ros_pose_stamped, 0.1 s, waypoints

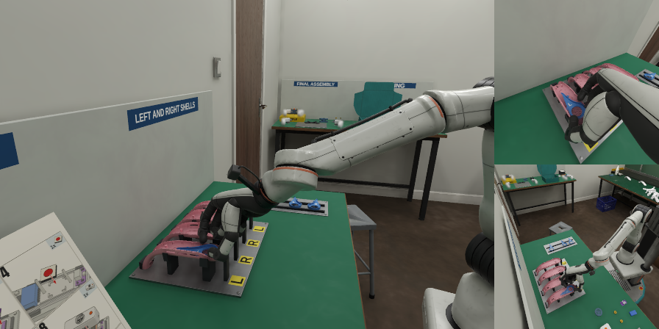R 678 258 77, 30 40 -87, 78 -63 -1, 27, tips 24 33 155, 24 100 157, 9 62 102, -14 57 88, -31 56 80. Base. Camera 320 791 476, 41 -86 -29, -90 -43 1
pose: {position: {x: 0.6785, y: 0.2576, z: 0.0767}, orientation: {x: -0.873, y: -0.413, z: -0.230, w: 0.117}}
gripper: {position: 0.0268}
thumb: {thumb_x: 0.0240, thumb_y: 0.0329, thumb_z: 0.1550}
index: {index_x: 0.0238, index_y: 0.0998, index_z: 0.1568}
middle: {middle_x: 0.0088, middle_y: 0.0622, middle_z: 0.1023}
ring: {ring_x: -0.0141, ring_y: 0.0573, ring_z: 0.0880}
little: {little_x: -0.0307, little_y: 0.0564, little_z: 0.0796}
base: {forward: 0.0000, left: 0.0000, turn_left: 0.000}

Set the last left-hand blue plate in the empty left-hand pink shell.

pose: {position: {x: 0.6779, y: 0.2578, z: 0.0773}, orientation: {x: -0.873, y: -0.413, z: -0.230, w: 0.117}}
gripper: {position: 0.0266}
thumb: {thumb_x: 0.0230, thumb_y: 0.0339, thumb_z: 0.1549}
index: {index_x: 0.0230, index_y: 0.0997, index_z: 0.1568}
middle: {middle_x: 0.0088, middle_y: 0.0617, middle_z: 0.1055}
ring: {ring_x: -0.0142, ring_y: 0.0575, ring_z: 0.0905}
little: {little_x: -0.0300, little_y: 0.0566, little_z: 0.0808}
base: {forward: 0.0005, left: 0.0000, turn_left: 0.000}
